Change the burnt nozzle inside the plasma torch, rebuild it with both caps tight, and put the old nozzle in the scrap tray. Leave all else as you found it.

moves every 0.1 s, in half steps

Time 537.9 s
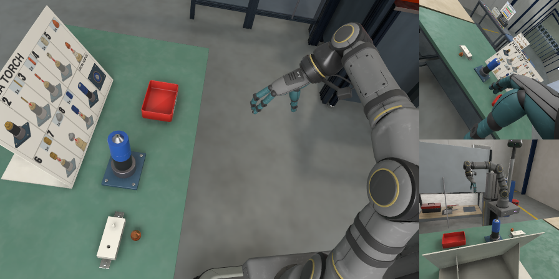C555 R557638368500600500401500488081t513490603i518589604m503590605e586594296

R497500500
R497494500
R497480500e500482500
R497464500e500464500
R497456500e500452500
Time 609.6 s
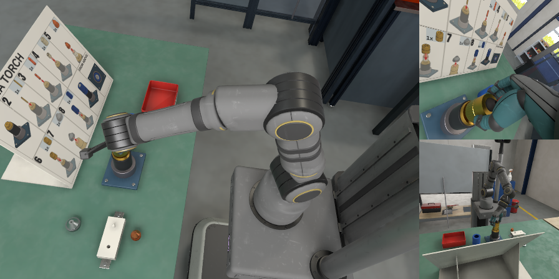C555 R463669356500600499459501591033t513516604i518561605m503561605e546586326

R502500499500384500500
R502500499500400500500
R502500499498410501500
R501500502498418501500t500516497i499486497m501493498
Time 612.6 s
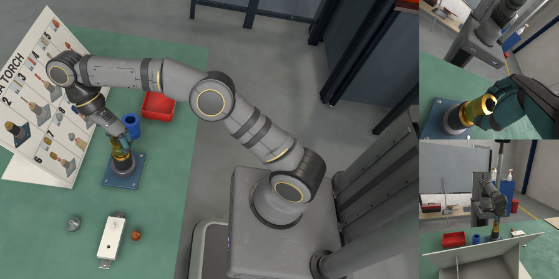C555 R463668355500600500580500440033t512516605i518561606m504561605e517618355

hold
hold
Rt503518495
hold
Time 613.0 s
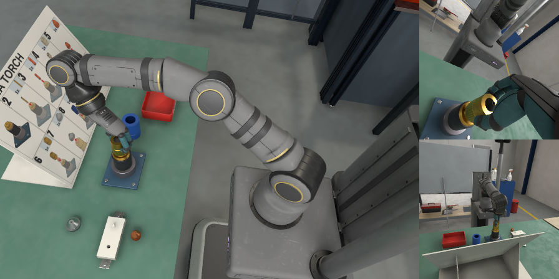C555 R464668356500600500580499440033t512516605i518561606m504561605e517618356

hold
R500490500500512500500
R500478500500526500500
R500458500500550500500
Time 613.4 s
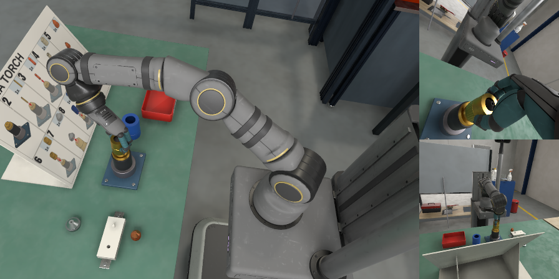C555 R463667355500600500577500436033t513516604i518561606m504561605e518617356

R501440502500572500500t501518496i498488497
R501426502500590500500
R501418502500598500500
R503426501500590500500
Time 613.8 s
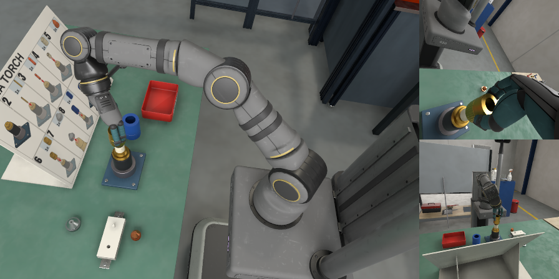C555 R463656356500600500541500409033t513516604i517561605m503561605e525609359

R504440503500576500500
R512470514500556500500
R524496530498544501500
R545514558498540501500
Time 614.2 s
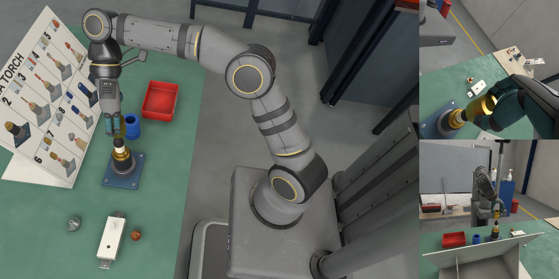C555 R464649357500600501508501400033t513516604i517561605m503561605e534600359

R564526582500544500500
R576548596500552500500
R579576597500558500500
R568606584500560500500
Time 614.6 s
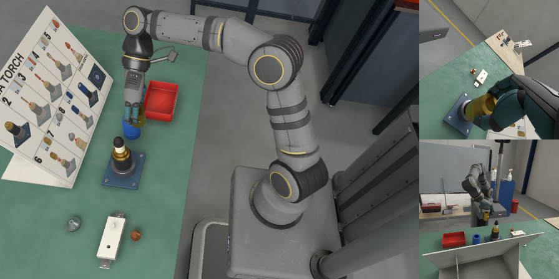C555 R476657371500600500477500403033t513516604i517561605m503561605e545595360

R557628567500560500500
R546636555500558500500
R539630545502554499500
R530610536502542499500
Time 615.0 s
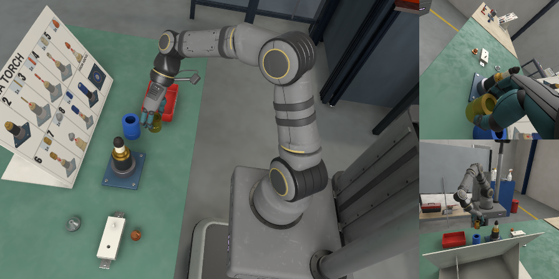C555 R484678382500600499447499415033t513516604i517561605m503561605e550595363

R523588527502532499500
R513564516500520500500
R507548510500512500500
R505536504
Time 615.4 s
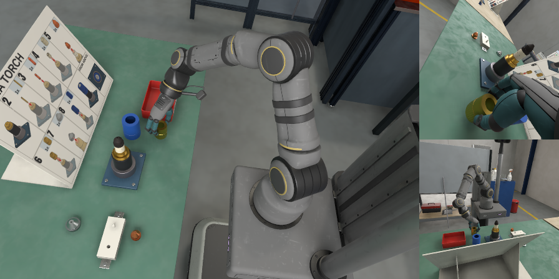C555 R487691385500600500435500424033t513516604i517561605m503561605e550598367

R501530502
R500520500
hold
Rt500518496i500488497m501495499
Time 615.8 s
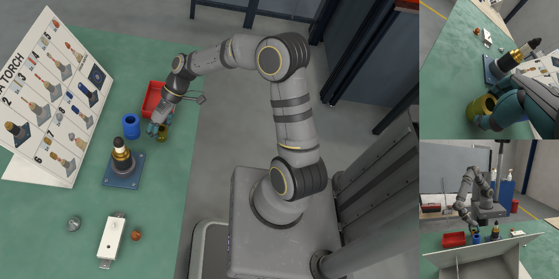C555 R487695386500600500434500425033t513516604i517561605m503561605e550600369

hold
hold
R500498500500496500500t501509499i500494499m500497499
R500498500500494500500t501500500i499500500m500499500
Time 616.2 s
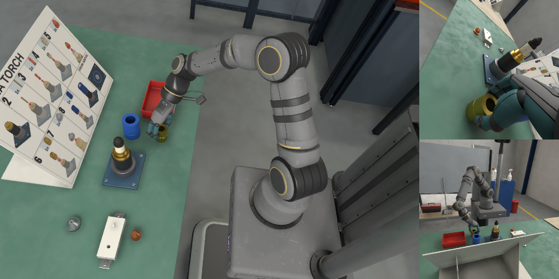C555 R487695386500600500434500425033t511515604i518561605m504561606e550600369

R500500500500492500500t501499500i499501500m500501500
R498496501500492500500t501499500i499502500m500502500
R498484501t501499500i500502500m500503500
R497466499t500498500i500503500m500503500
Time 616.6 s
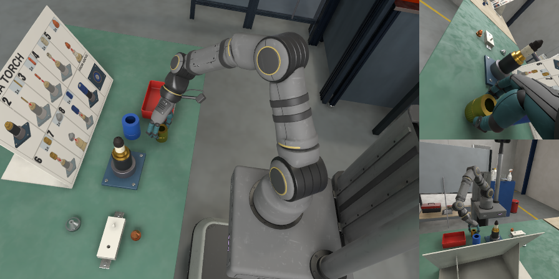C555 R487695386500600500438500422038t512513604i517564606m504563606e549600370

R495434494t500493500i500507500m500507500
R490406489t500501500i501500500m500500499
R480378474t500503500i500498500
R467362458t500505500
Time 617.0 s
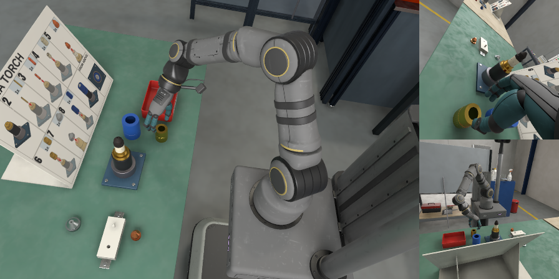C555 R486681384500600500438500422042t512511604i518566606m504566605e551595364

R456356444500502500500i500498500m500498500
R446364433t500502500
R434390419
R422422405
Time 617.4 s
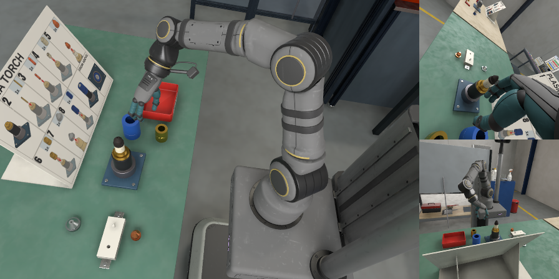C555 R478659374500600501437500422037t512514604i518564606m504564605e553589353

R420460400
R425488406
R444512430
R463524454
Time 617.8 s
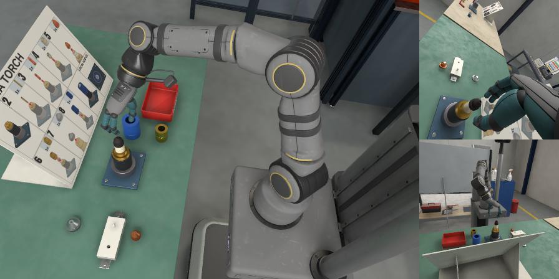C555 R466655359500600500437500422036t512515604i518564606m504564605e549589350

R481522476
hold
R496504497
hold
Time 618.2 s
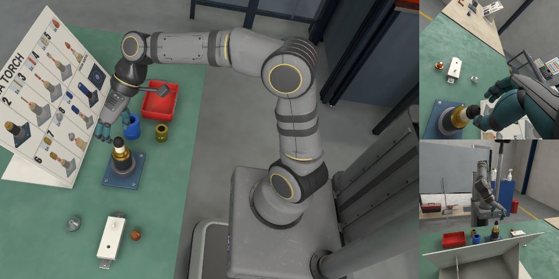C555 R464658355500600500437500422036t512515604i518564606m504564605e548589350

hold
hold
R500510500
R500518500
R500528500
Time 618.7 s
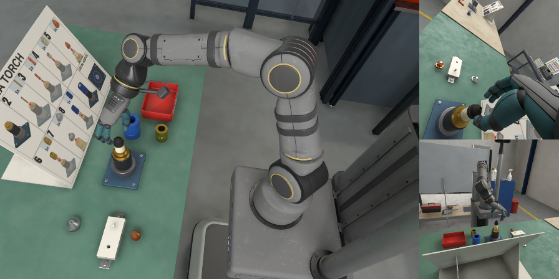C555 R464659355500600500437500422036t512515604i518564606m504564605e547590351

R498532501t500502500i500496500m500498500
R498530501t500505500i500494500m500495500
R500524500i500494500
R500516500t500504500i500494500m500495500
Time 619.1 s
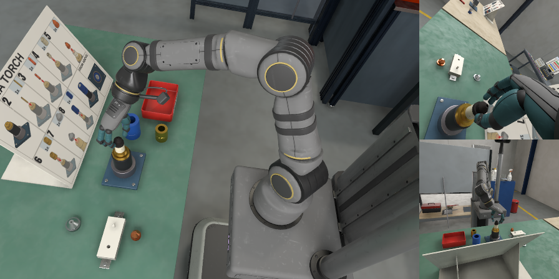C555 R463664355500600500437500422027t513519604i518558606m504559605e546590352

Rt500504500i500494500m500495500
Rt500504500i500494500m500495500
Rt500504500i500493500m500495500
Rt500505500i500493500m500495500
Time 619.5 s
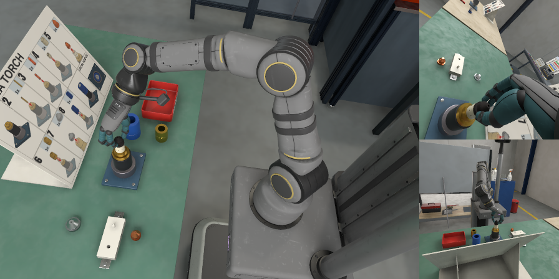C555 R463665355500600500437500422018t513522605i518552606m504554605e546591352

Rt500502500i500498499m500495500
Rt500499500m500495500
Rm500495500
Rt501507499i500494499m500500499
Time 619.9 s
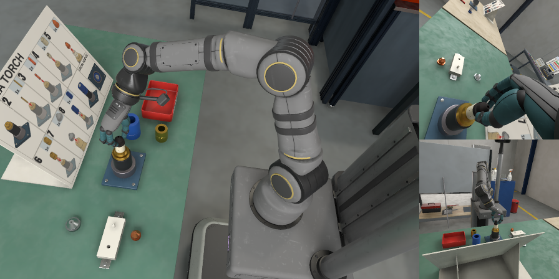C555 R463665355500600500437500422017t513521605i518551605m504549606e546591352

Rt501512497i500492498m500500499
Rt501511498i500493499m500501499
Rt501510497i499493498m500499499
Rt501509498i499492498m500498499
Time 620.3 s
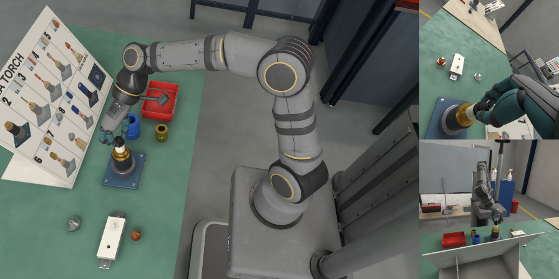C555 R463665355500600500437500422014t512523605i518550606m504551605e546591352

R500492500499504498500
R498478501499510498500t501509498
R497460499500516500500t501510498i499491497
R496442497500526500500
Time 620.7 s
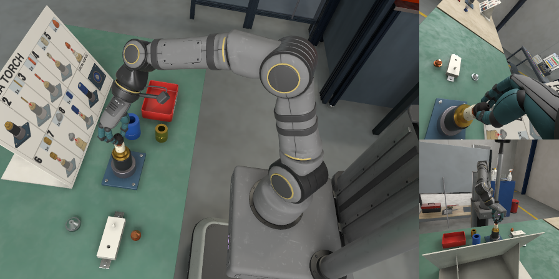C555 R463661355500600500433500426014t512523605i518550606m504551605e547590351

R488448486500538500500
R476474470500552500500t502511497
R461502450500568500500
R446516433502584499500
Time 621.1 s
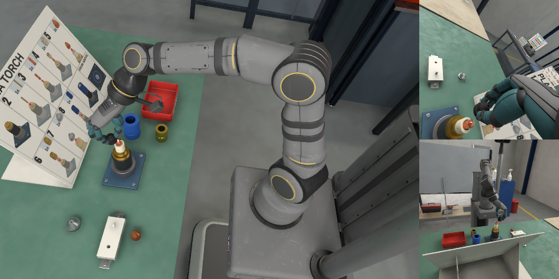C555 R460657351501600500417501445014t512524605i518550606m504551605e551587344

R439522425502594499500t503512497i499490496m500497499
R444530430501594502500
R452538441500590504500
R460548453500586504500
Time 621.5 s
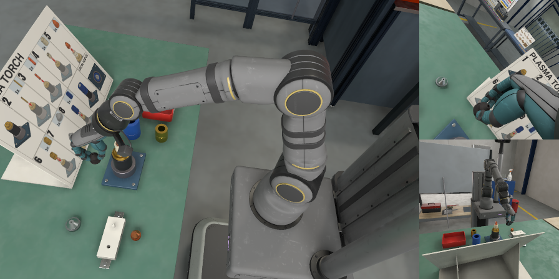C555 R451663339502600500400502500014t513523605i517550606m503550605e549586336

R469564462502584504500
R473578469502584504500
R478590475502588504500
R477604478504598503500
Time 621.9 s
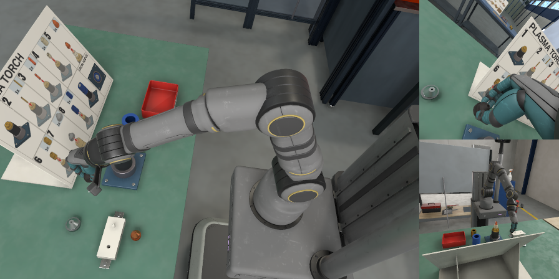C555 R447675334501600498412502547014t513523605i517550606m503550605e541589328

R478610480505602502500
R481604480505592502500
R486588485505574502500
R493566490503548501500
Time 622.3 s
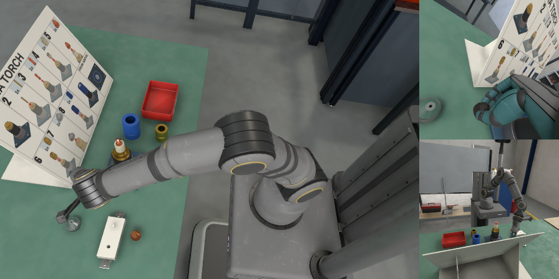C555 R444692331501600499444501583014t513523605i517550606m503550605e527599315

R495550496503528501500t501512497m500499500
R499538498
R500532500500506500500
R501522502
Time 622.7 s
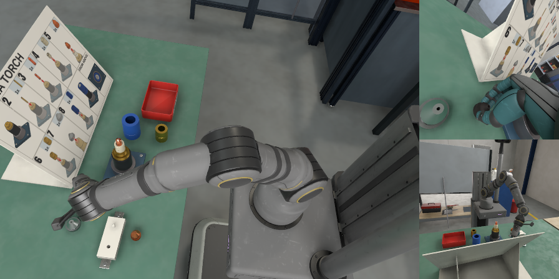C555 R444698330500600500452500588014t512523605i517550606m503551605e522605312

hold
hold
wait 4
R499500503
hold
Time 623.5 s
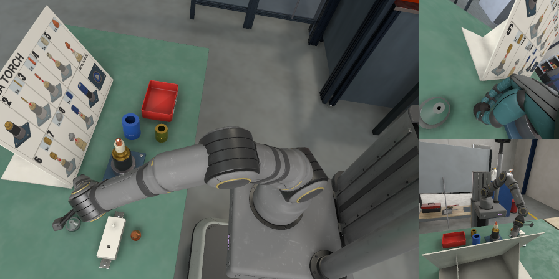C555 R444699330501600500452500588014t512523605i517549606m503550605e522606312

hold
hold
R498502501500496500500t501508498i500492497
R500502500500494500500t500502500i500498500m500499500
R500500500500492500500t500499500i500501500m500501500
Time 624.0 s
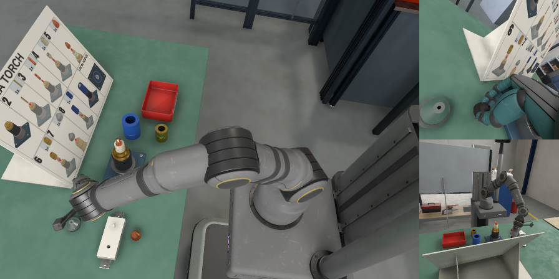C555 R444699330500600500450500587015t512522605i517550606m503550605e522606312

R501498502500492500500
R499486503500492500500i500501500m500502500e508488512
R501470502500488500500t500499500i500501500m500502500e515478517
R505444497500476500500t500495500i500507500m500506500
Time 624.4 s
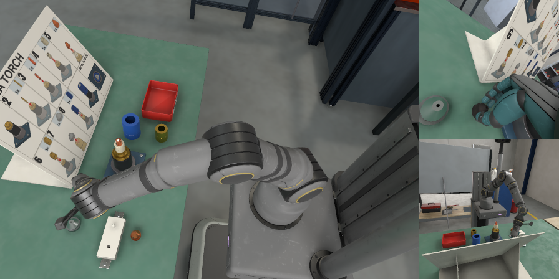C555 R444697330500600500445500584018t512521605i517552606m503553605e523604313

R512424494500458500500t501490500i500513500m500511500
R526422485498430501500t501493500
R537432476498406501500t501497500
R548446471500394500500i500502500
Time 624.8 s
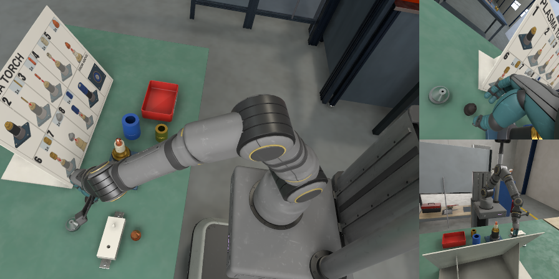C555 R448685327500600500417501556037t513514605i517564606m503563605e533594319

R552458466500390500500i500500499
R552468469500396500500
R548478471498406501500
R543484474498414501500
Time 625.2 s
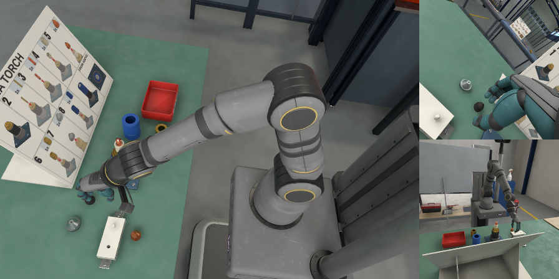C555 R456681323501600500400501508036t513514605i517563605m503563605e544587330

R543490474500414500500e528498582
R544494471498410501500e521506586
R546500467497404499500
R549508464496394500500
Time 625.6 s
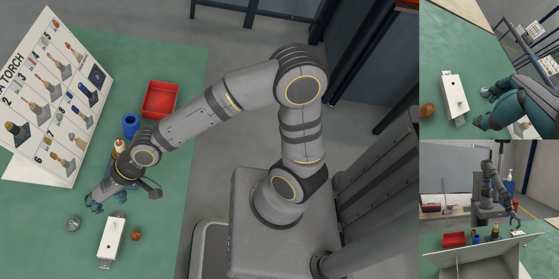C555 R464680318501600502412502453036t513514605i517564605m503563605e548587343

R552516462494384501500
R551528463494378501500
R550540466494376501500
R545548470496384500500
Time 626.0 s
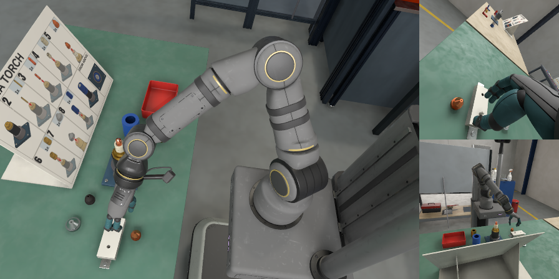C555 R473685312500600501461501408036t513514605i517564605m503563605e544596361

R538548474497396499500
R530540480499420498500
R522528486499442498500
R512516494499466498500
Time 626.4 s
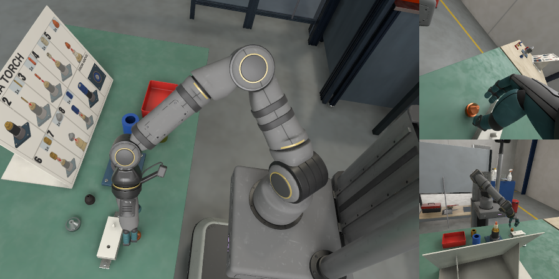C555 R478692308500600500505500400036t513514605i517564605m503563605e535607367

hold
R502502499500494500500
hold
hold
hold
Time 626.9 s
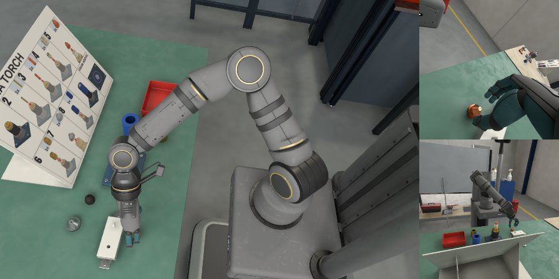C555 R478692308500600500510500400036t513514605i517564605m503563605e533608367

hold
hold
R500498500
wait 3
R500508500
R499518498
R501528497
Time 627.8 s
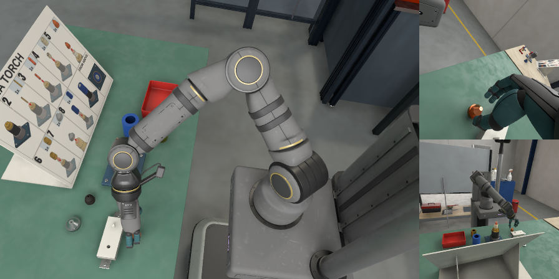C555 R478694308500600500510500400036t513514605i517564605m503563605e533609367

R500532496t500504500i500498501m500497500
R501530497t500506500i500496501m500495500
R499524498t500506500i500495500m500495500
R498514501t500506500i500493500m500494500
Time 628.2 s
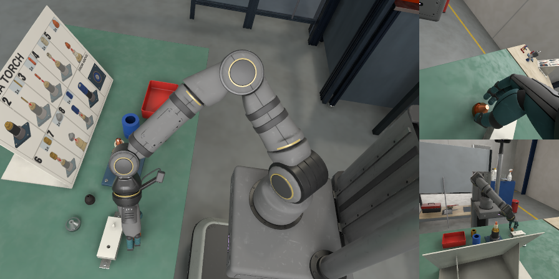C555 R478699307500600500510500400027t513520605i517560606m503559605e530611367

Rt500506500i500493500m500494500
R501502502t500505500i500494500m500494500
Rt500505500i500493500m500494500
Ri500493500m500494500
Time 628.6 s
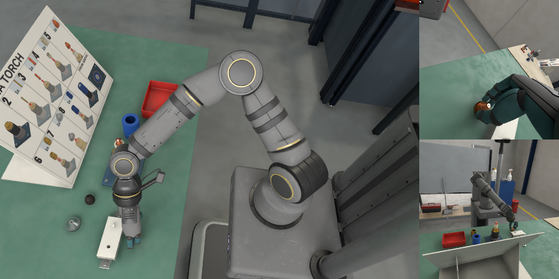C555 R478699307500600500510500400016t513524605i517553606m503552606e530612367

Rt500503499i500497499m500499499
Rt500508498i500496498m500499499
Rt501513496i500494497m500498498
Rt501514496i500492497
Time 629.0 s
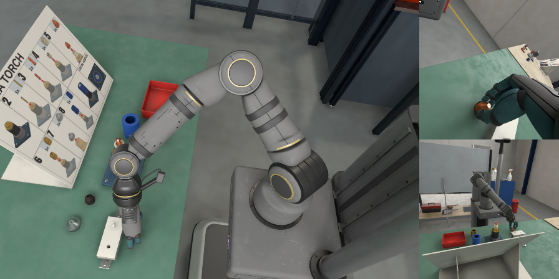C555 R479699307500600500510500400014t513525605i518552606m503552605e530612367

Rt501512496m501496498
Rt501512496i499491497m501495498
hold
R498492501500504500500
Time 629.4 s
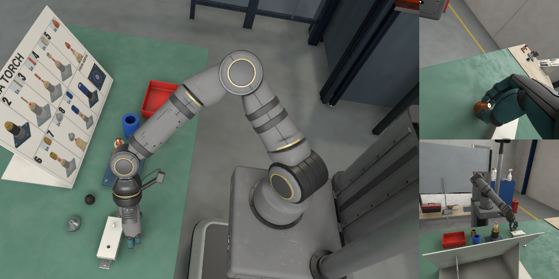C555 R479699307500600500509500400014t513526604i518552605m504552605e530612367

R498478501500512500500
R495452507500522500500
R489422517500532500500
R478394531500538500500
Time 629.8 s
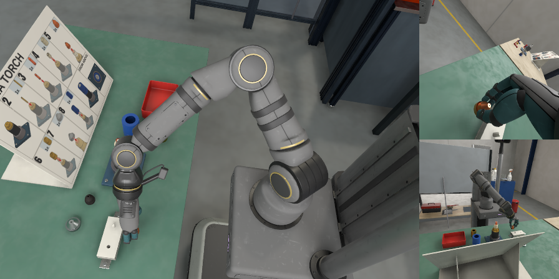C555 R477691309500600500497500400014t513526604i518552605m504552605e534607367

R468374548500540500500
R461362560500540500500
R458356567500540500500
R455364579499540498500
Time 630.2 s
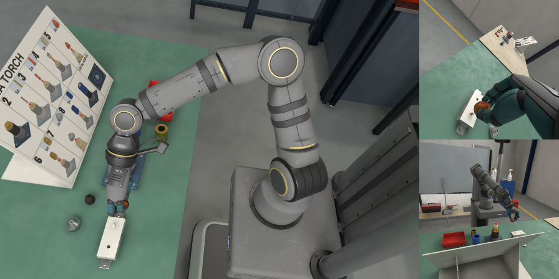C555 R471669318500600500474500403014t513526604i518552605m504552605e545597364

R451380597499542498500
R450410618499542498500
R449442638500542500500
R462476641500538500500
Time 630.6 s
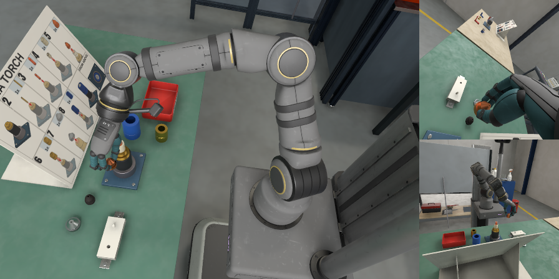C555 R463654337500600500452500412014t513526604i518552605m504552605e550595362

R480502632500536500500
R500518606500530500500
R516524575501522502500
R519522542501514502500
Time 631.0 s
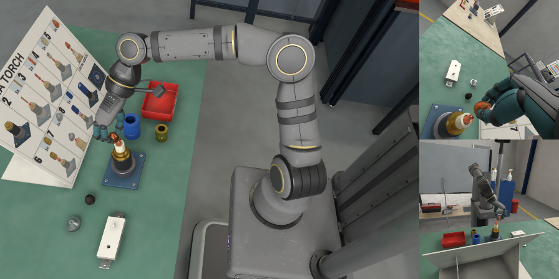C555 R463657354500600499439500421014t513526604i518552605m504552605e552596366

R514514520
R506506508502504499500
hold
hold
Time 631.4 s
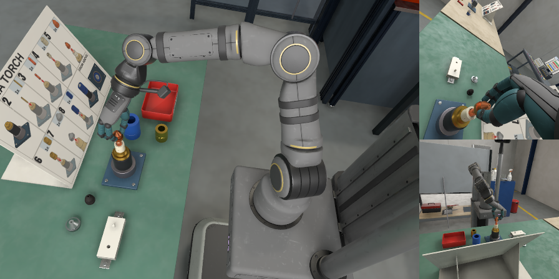C555 R464658355500600500437500423014t513526604i518552605m504552605e554596366

hold
R499508498
R499518498
R499524498
R500524500
